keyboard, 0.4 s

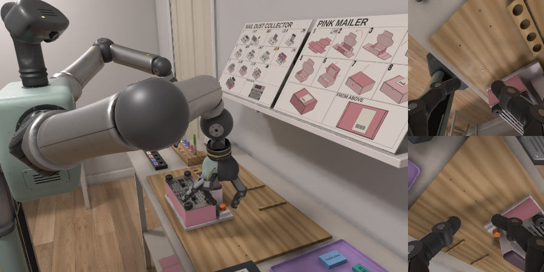R 33 438 739, 6 98 17, -95 0 31, 37, tips 0 -28 145, 23 103 129, 0 27 146, -23 100 131. L -159 441 1216, -5 99 -16, 93 -1 -36, 37, tips 0 28 145, 23 -103 129, 0 -26 147, -23 -101 131. Base. Camera 614, -1 32 95, 100 4 0

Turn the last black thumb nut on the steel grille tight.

R> d1 r1 L> a1 w5 q2 x1
